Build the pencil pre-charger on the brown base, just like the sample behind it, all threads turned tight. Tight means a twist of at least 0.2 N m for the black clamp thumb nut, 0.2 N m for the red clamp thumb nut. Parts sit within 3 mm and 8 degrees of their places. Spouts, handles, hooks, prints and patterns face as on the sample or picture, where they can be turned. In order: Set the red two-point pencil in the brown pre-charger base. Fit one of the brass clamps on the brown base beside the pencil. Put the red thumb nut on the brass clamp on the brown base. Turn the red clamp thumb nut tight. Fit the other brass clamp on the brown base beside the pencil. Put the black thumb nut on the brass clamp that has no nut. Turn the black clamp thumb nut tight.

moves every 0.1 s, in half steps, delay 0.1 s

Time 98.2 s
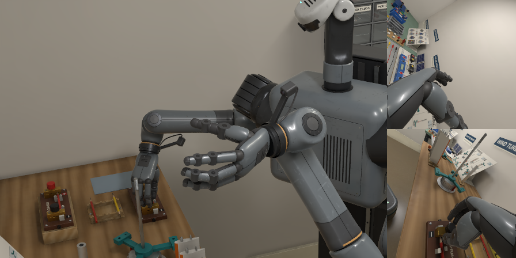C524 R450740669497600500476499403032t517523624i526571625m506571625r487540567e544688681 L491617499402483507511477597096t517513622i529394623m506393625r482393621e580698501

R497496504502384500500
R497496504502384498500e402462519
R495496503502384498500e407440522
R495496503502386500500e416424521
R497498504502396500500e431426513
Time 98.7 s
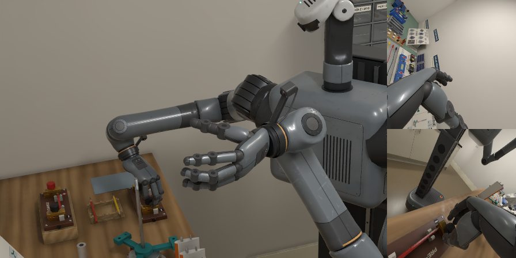C524 R449740669497600499575501434032t517523624i526571625m506571625r487540567e518678688 L491617499402483507511477597096t517513622i529394623m506393625r482393621e580698501

R498498502502418500500
R500498500500448500500
R498498500500476500500
hold
hold
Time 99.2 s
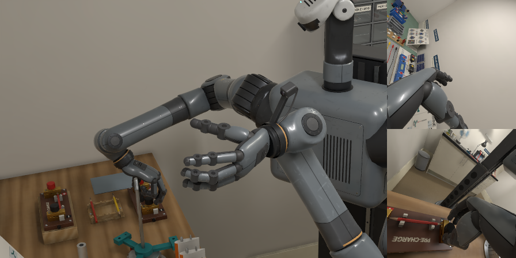C524 R449740669498600499598502483032t517523624i526571625m506571625r487540567e507667689 L491617499402483507511477597096t517513622i529394623m506393625r482393621e580698501

R500500500
Rt500506500i500495500m500494500
hold
Rt500505500i500495500m500494500
Ri499495500m500494500
Rt500500499i500495500m500494500
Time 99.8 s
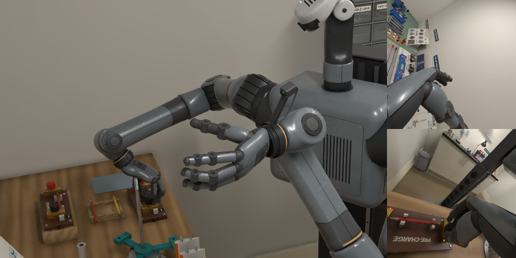C524 R449740669497600499598502482022t517527624i525566625m506565625r487540567e507668689 L491617499402483507511477597096t517513622i529394623m506393625r482393621e580698501

Ri499494500m500499500
Ri499494500m500500499
Ri499494500
Rt501515496i499493497m500490496r500500499
Rt503527491i499488494m500485493r500500497
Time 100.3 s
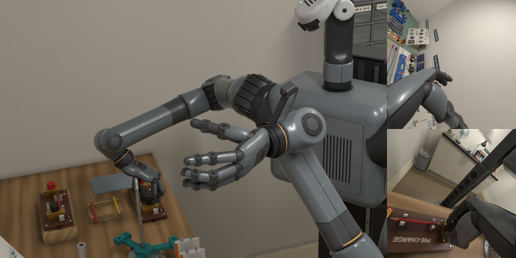C524 R449740669498600499598502482019t517527623i525560626m506563625r487540567e507668689 L491617499402483507511477597096t517513622i529394623m506393625r482393621e580698501

R498500500500514500500t504533487i499484492m500482492
R498498498500540500500t503528490i499487495m500485494r500500497
R500496498500568500500t503529489i499486494m500484493r500500497e528518502
R500498498500596502500t504533486i499483493m500482491r500500497
R500498498500610502500t505536483i498481492m500480490r500500497e566522506
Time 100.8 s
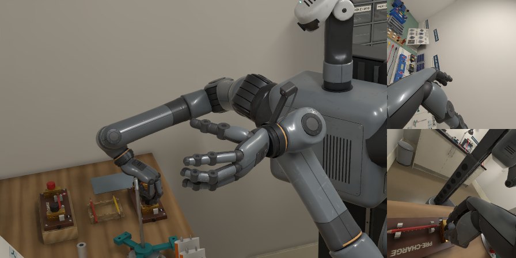C524 R449740669498600499589502455014t517530623i525559624m506561625r487540562e510670689 L491617499402483507511477597096t517513622i529394623m506393625r482393621e580698501

R500498498498614500500t505537482i498480491m500480489r500500497
R498496498498616500500e596554485
R498496498500614502500r500501498e606582460
R496496497500614502500e605588440
R496496497500616500500
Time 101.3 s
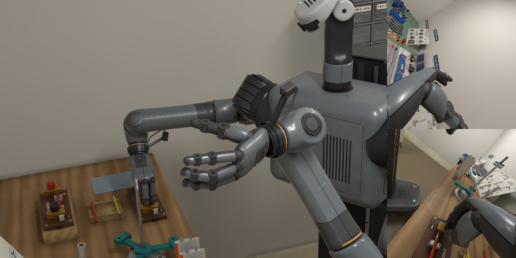C524 R449740669498600499504500400013t516531623i525559624m506561625r487541558e533683686 L491617500402483507511477597096t517513622i529394623m506393625r482393621e580698501

R496496497500616500500r500501499e595542440
R496496499500614500500
R496496499500614500500
R496496499500614500500
R498496500500614500500e539540419
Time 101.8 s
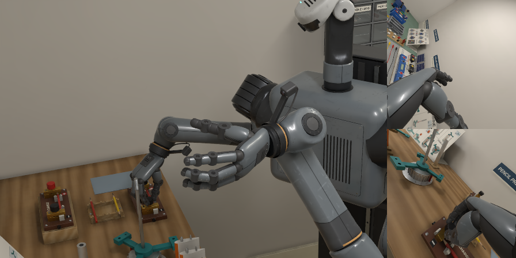C524 R450741669499600500413499451013t516531623i525559624m506561625r487542557e557696668 L491617499402483507511477597096t517513622i529394623m506393625r482393621e580698501

R498496500500612500500e522522449
R500498500500610498500e503510482
R500498500500610498500e479508507
R500498500498610498500e455516517
R502500500498614498500e428516533
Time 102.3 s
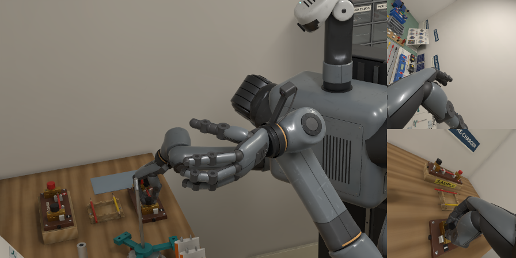C524 R449741669499600500414499551013t515531623i525558624m506561625r487542557e561702657 L491617499402484507511477597096t517513622i529394623m506393625r482393621e580698501

R504500501501616496500e403510547
R504500503501616496500t508536482m500478489e390528515
R504498503501604496500
R500494502500572498500e429556424
R500496500498544498500e447560374
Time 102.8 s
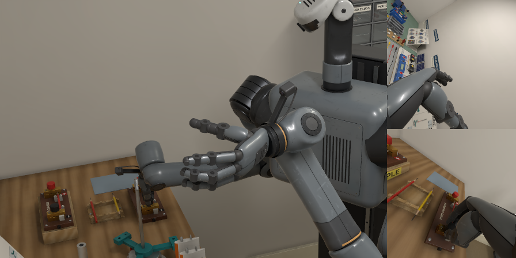C524 R449741669498600500501500600013t517531623i525559624m506561625r487542557e538710659 L491617500402484507511477597096t517513622i529394623m506393625r482393621e580698501

R500496500498534498500e451552361
R500496500500532498500e446532380
R500496498500532498500e445516400
R500496500498532498500e443506414
R500496500498538498500e436498419
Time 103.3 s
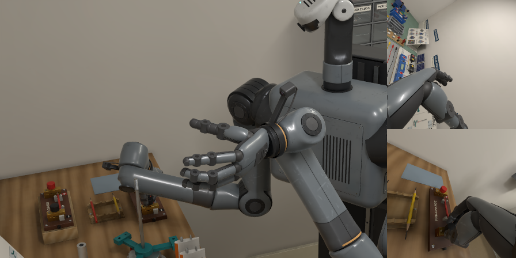C524 R449741669498600500536501593013t517531623i525558624m506561625r487542557e525721627 L491617499402484507511477597096t517513622i529394623m506393625r482393621e580698501

R500496500500550500500e419488412
R500496498498550500500e421482423
R500496498498528498500
hold
hold
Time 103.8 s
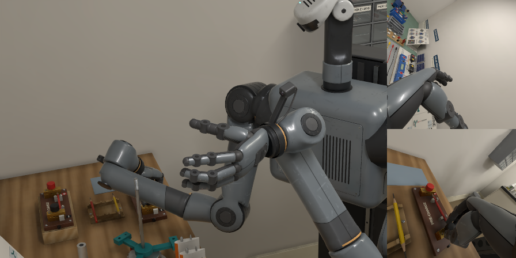C524 R450742669499600500567501575013t517530623i525558624m506561625r487542557e509719609 L490618499402484507511477597096t517513622i529394623m506393625r482393621e580698501

hold
hold
Rt505532486i499483493m500483492e492496489
R500494498t502514496i499493498m500492497
Rt500499500i500501500m500501500
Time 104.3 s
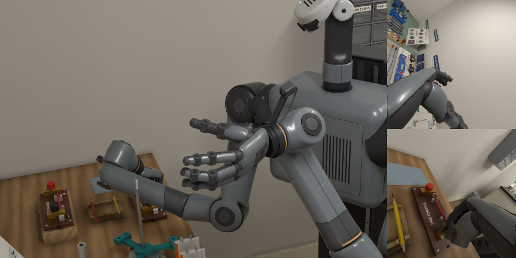C524 R450742669500600499567501575013t517530623i525558624m506561625r487542557e508718608 L491617500402483507511477597096t517513622i529394623m506393625r482393621e580698501

R500494498500496502500t500499500
R500496498500474502500t500499499i500501499m500501499e529508511
R500496498500448500500t500499499i500501499m500501499e566518543
R500498498500420500500t500496500i500503500m500503500e607520590
R500500500500400500500t500493501i501509500m500507500r500499505e635506629
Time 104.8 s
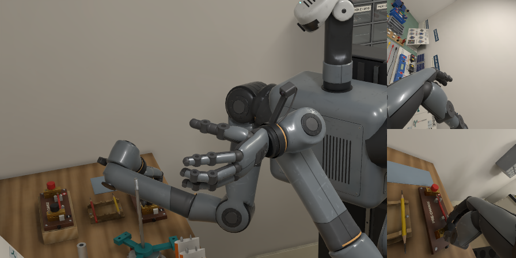C524 R450741669500600500551501586020t517528623i525563625m506565625r487542557e515720611 L491617499402483507511477597096t517513622i529394623m506393625r482393621e580698501

R502502498500394500500t500496501m500507499r500498506e640478652
R505502497498398500500i500505500m500504499r500498506e630450652
R505504497498400500500m500501500r500499505e614430640
R505502497498400502500m500499500e598424607
R502500498498398502500r500500502
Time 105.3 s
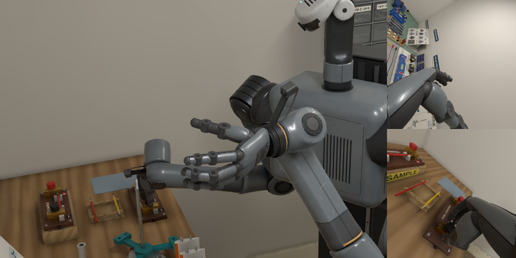C524 R449741669500600501460499592032t517523623i526571625m506572624r487540564e548712649 L491617499402483507511477597096t517513622i529394623m506393625r482393621e580698501

R502498500498394502500m500499500
R502498502498392502500r500500501e549408577
R501498504500394502500
R501498504500398502500e499384597
R501498506498402502500e480412574
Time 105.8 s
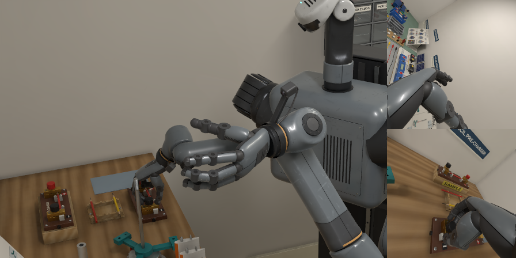C524 R450741668500600501401500516032t517523623i526571625m506571624r487540567e564688671 L491617499402483507511477597096t517513622i529394623m506393625r482393621e580698501

R499498506498410502500e466454545
R495496505500408502500e454482533
R495494503500402502500e441528513
R493494503500396502500e427572488
R493496503498390502500e408582481
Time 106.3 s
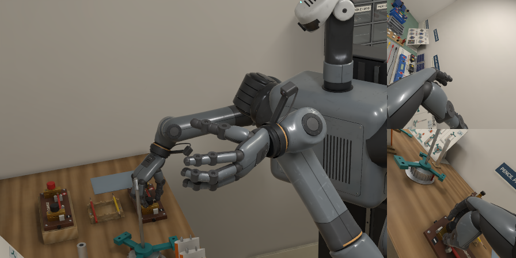C524 R450741669499600501426500433032t517523623i526571625m506570624r487540567e555678683 L491617499402483507511477597096t517513622i529394623m506393625r482393621e580698501

R494496501498386500500e394540501
R496496501500384500500
R497496504502384500500e396462532
R497498506502384500500
R495498503502384500500e406448519
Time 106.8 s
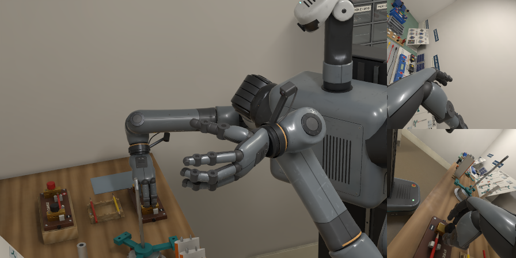C524 R450741669497600500523500403032t517523623i526571625m506570624r487540567e529684685 L491617499402483507511477597096t517513622i529394623m506393625r482393621e580698501

R495496503502386498500e414436517
R497496504502394498500e425426514
R498498502500412500500e446442508
R498498500500436500500
R500498500500468500500
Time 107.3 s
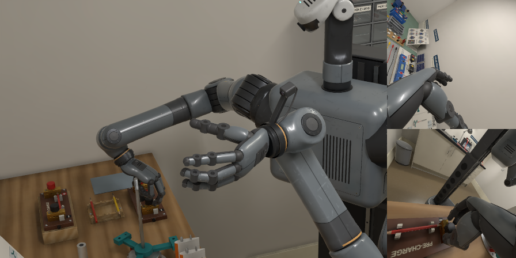C524 R449740669498600499595502468032t517523623i526571625m506570624r487540567e508669689 L491617499402483507511477597096t517513622i529394623m506393625r482393621e580698501

hold
hold
Rt500501500i500499500m500499500
Rt500505500i500495500m500495500
hold
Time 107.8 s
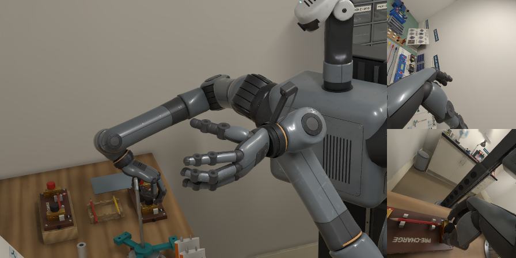C524 R449740669498600499598502481030t517523623i526570625m506570624r487540567e507667689 L491617499402483507511477597096t517513622i529394623m506393625r482393621e580698501

Rt500504500i500495500m500495500
R500500500t500501500i500495500m500495500
Rt500499500i500495500m500495500
Ri500495500m500495500
Ri500495500m500501500
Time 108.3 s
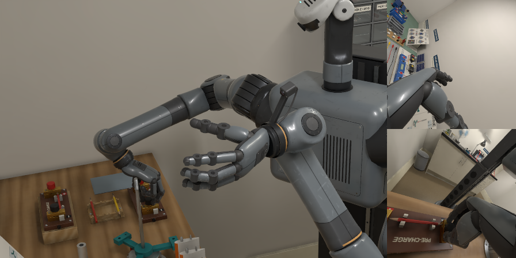C524 R449740669498600499598502481020t517526624i525562625m506562625r487540567e507667689 L491617499402483507511477597096t517513622i529394623m506393625r482393621e580698501

Rt501511498i500495499m500496498r500500499
Rt502527491i499488495m500488494r500500497
Rt503530489i499486494m500486494
R500500498500518500500t503529489i499485494m500486494r500500497
R500498498500546500500r500500497
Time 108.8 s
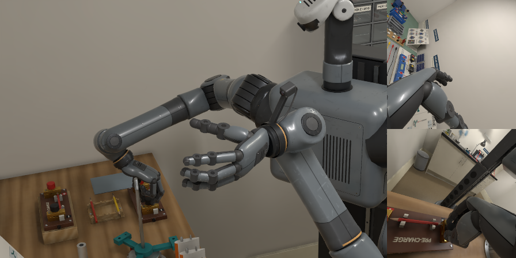C524 R449740669498600499598502480015t517529623i525560624m506561624r487540564e507667689 L491617499402483507511477597096t517513622i529394623m506393625r482393621e580698501

R500498498500576500500m500485493r500500497
R500500498500598502500t504529489i499485494r500500497e552522506
R500500498500612502500t504531487i499484493m500484492r500500497
R498498498498616500500t505534485i498481492m500482491
R496498497498614500500t505538482i498480491m500480490r500501498e597560479
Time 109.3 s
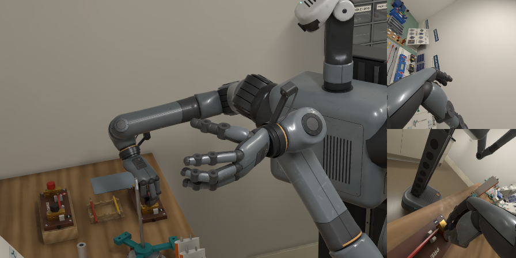C524 R449740669498600500550501413014t517530623i525560624m506561624r487540559e518673690 L491617499402483507511477597096t517513622i529394623m506393625r482393621e580698501

R496498497500614502500i498479491e605586454
R496498497500616502500m500480489r500501499e605586438
R496498497500616500500m500480489r500501499
R496498499500614500500e593540440
R496498499500614500500
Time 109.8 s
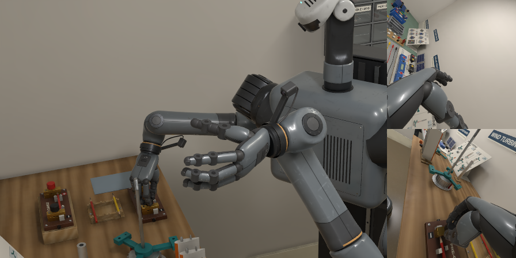C524 R450741669499600500447499415014t517530623i525560624m506560624r487542557e545690679 L491617499402483507511477597096t517513622i529394623m506393625r482393621e580698501

R496496499500614500500
R496496499500612502500e553540419
R498498500498608500500e537528435
R498498500498606500500e520512465
R500498500500606500500e502506488
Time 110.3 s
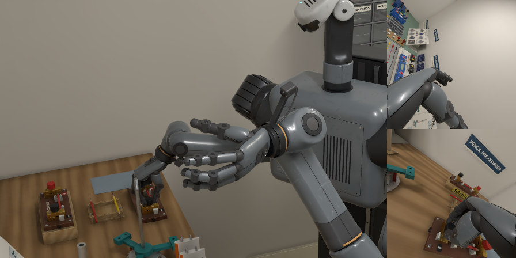C524 R450741669499600500400499504014t517530623i525559624m506560624r487542557e562700659 L491617499402483507511477597096t517513622i529394623m506393625r482393621e580698501

R500500498500608498500e479518495
R500500500498610498500e451528502
R502502498498612498500e427520527
R502502498498614498500e403510547
R502502500498616498500e391520523
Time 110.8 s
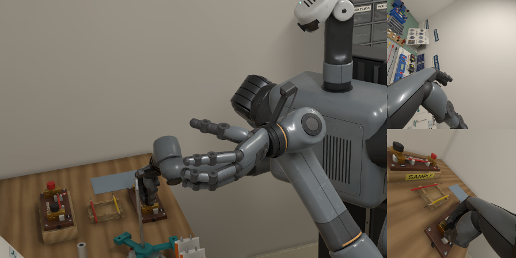C524 R449741669498600500452499588014t516531623i525560625m506561624r487542557e554705659 L491617499402483507511477597096t517513622i529394623m506393625r482393621e580698501

R502502502499602496500
R498496502498572498500e428560416
R498496500500546498500e449570360
R500498500500534498500e452554357
R502498500498532498500e448532380
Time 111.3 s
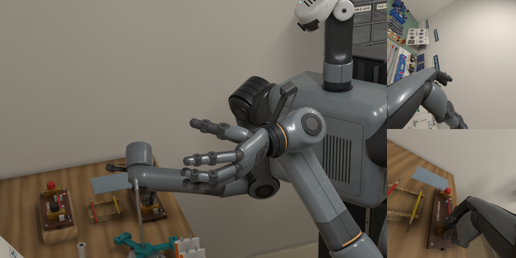C524 R449741669498600500522500598014t515530623i525559624m506561625r487542557e533717645 L491617499402484507511477597096t517513622i529394623m506393625r482393621e580698501

R502498500498532498500e447516400
R502498500500532498500t508538481i498481491m500479488r500501499e446506417
R500498500500538500500e440498420
R500498500498550500500e421488411
R500498498498550500500e421480421
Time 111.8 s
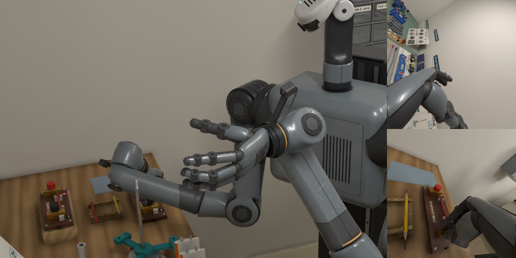C524 R450742669499600499553501585014t516530623i525559624m506561624r486543556e518721618 L491617499402483507511477597096t517513622i529394623m506393625r482393621e580698501

R500498498500528498500
R500498498500508500500
Rt506536483m500479489
Rt505530488i499484494m500483492
Rt504527489i499486494m500484492
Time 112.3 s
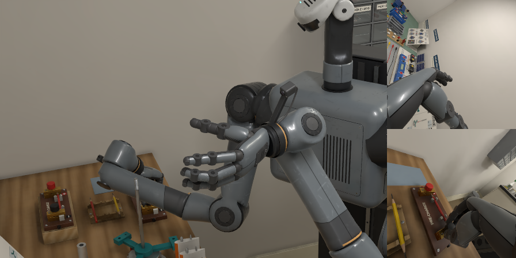C524 R450742669499600499568501574014t517530623i525559624m506561624r486543556e508718608 L491617500402483507511477597096t517513622i529394623m506393625r482393621e580698501

hold
hold
R498496498
hold
Rt503529489i499484494
Rt503532486i499482492m500481490
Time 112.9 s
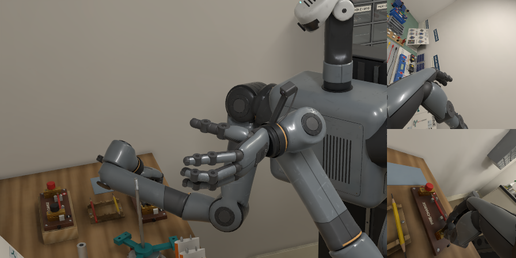C524 R450742669500600499568501574014t518530623i525560624m506561624r486543556e508718608 L491617500402483507511477597096t517513622i529394623m506393625r482393621e580698501

Rt503529488i499484493m500483491
Rt501513496i499493498m500493497e494496489
R500494498t500499500i500501500m500501500
Ri500501500e494496489
R500494500500498500500t500498500i500501500m500501500
R500496500500478500500t500498500i500501500m500502500e521508509
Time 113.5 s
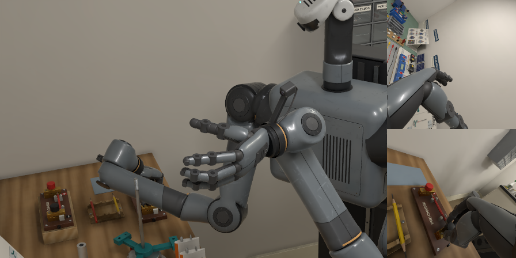C524 R450741669499600499567501574018t518529623i525563625m506563625r486543556e507718606 L491617499402483507511477597096t517513622i529394623m506393625r482393621e580698501

R500498500500452500500t500496499i500504499m500504499r500500501e560518540
R500498500500424500500t500494500i501508499m500507499r500499505e605522581
R500500498500402500500t499496500m500507499r500497506e632512622
R503502496500394500500t499498501i500503501m500503500r500498507e642486650
R504502499500394500500r500499505e635454667
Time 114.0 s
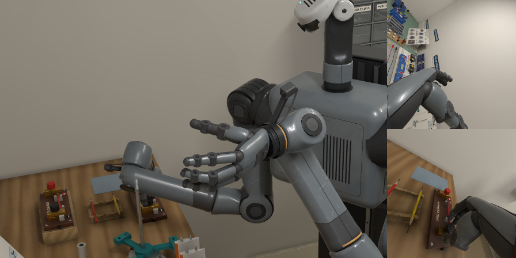C524 R449741669500600500510500599032t517523623i526571624m506571624r487540561e527721623 L491617499402483507511477597096t517513622i529394623m506393625r482393621e580698501

R505504497498392500500i500499500r500500504e623428653
R505504495496390499500
R503500496496386501500e594412586
R502498500498388502500
R504498503500390502500e549402585
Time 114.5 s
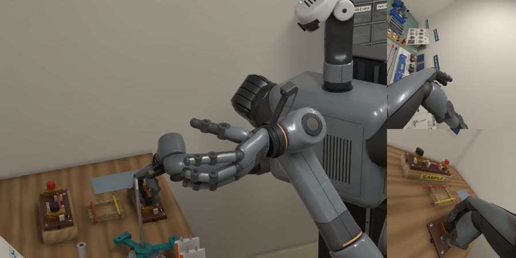C524 R450741668501600500420500560032t517523624i526570624m506571624r487540566e558704657 L491617499402483507511477597096t517513622i529394623m506393625r482393621e580698501

R502498502497390504500
R501498504497394504500e495386594
R501498506500402502500e477420567
R499498504500408502500e463460543
R497496504500406502500e451492529
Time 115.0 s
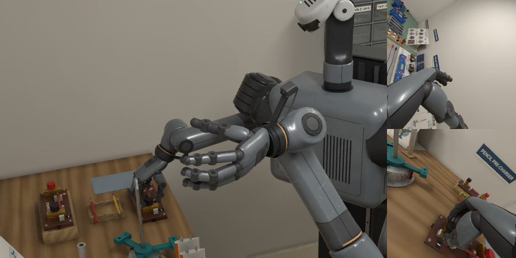C524 R450741669499600501406500467032t517523624i526570624m506571624r487540566e562678680 L491617500402483507511477597096t517513622i529394623m506393625r482393621e580698501

R495494503500400502500e436542506
R494494501500394502500e420582483
R494496501498388500500e401572484
R496498501500384498500
R497498504502384500500
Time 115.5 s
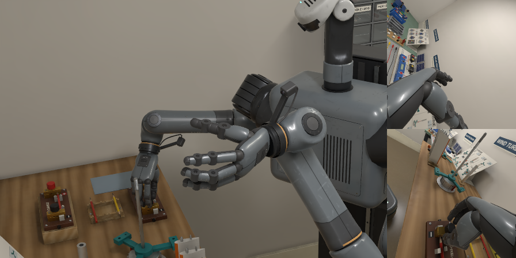C524 R450740669498600500475499403032t517523624i526570624m506571624r487540566e544688681 L491617499402483507511477597096t517513622i529394623m506393625r482393621e580698501

R497498504502384500500
R497498504502386498500e402464519
R497498504502384498500e407440522
R497498504502384498500e414424521
R497498504502398498500e429428513
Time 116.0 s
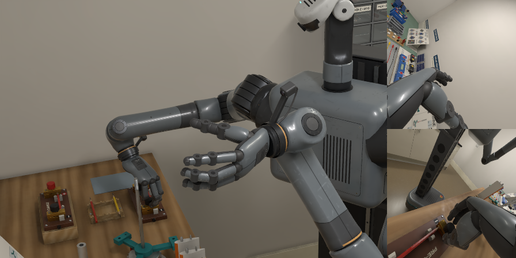C524 R449740669497600499575502434032t517523624i526570624m506571624r487540566e518678688 L491617499402483507511477597096t517513622i529394623m506393625r482393621e580698501

R498498502500418500500
R500498500500446500500
R500498500500476500500
hold
hold
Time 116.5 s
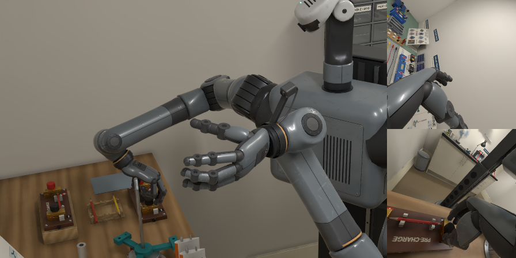C524 R449740669498600499598502482032t517523624i526570624m506571624r487540566e507668689 L491617499402483507511477597096t517513622i529394623m506393625r482393621e580698501

hold
hold
hold
R500502500
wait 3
Rt500506500i500496500m500495500
hold
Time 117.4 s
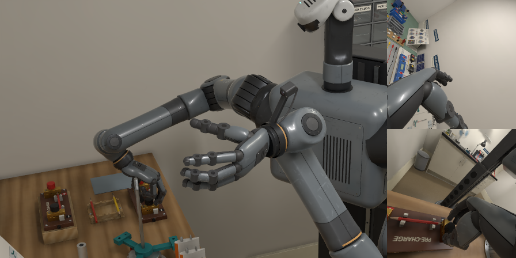C524 R449741669498600499598502482031t517523624i526570624m506571624r487540566e507668689 L491617499402483507511477597096t517513622i529394623m506393625r482393621e580698501

Rt500505500i500496500m500495500
Rt500504500i500496500m500495500
Rt500499500i500496500m500495500
Ri500496500m500495500
Ri500496500m500499500
